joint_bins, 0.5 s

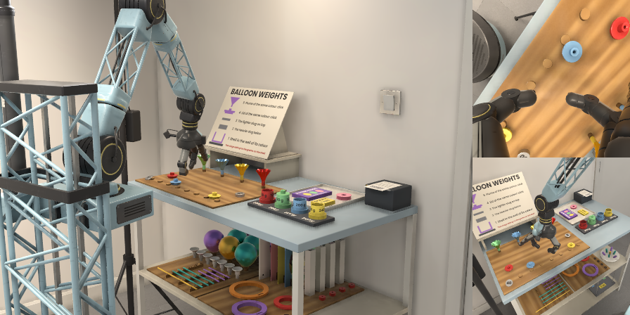R joints -5 25 7 117 10 32 -18, 643 145 80, 9 16 -98, 93 34 14, 45, tips 0 -35 158, 30 124 157, 0 34 160, -30 124 157. Torso joints 451. Camera -1037 -1296 584, 79 57 -20, 58 -81 -1

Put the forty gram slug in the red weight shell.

95 142 131 112 128 120 161 76 128 128 128 128 128 128 128 128 128 128 128 128 128
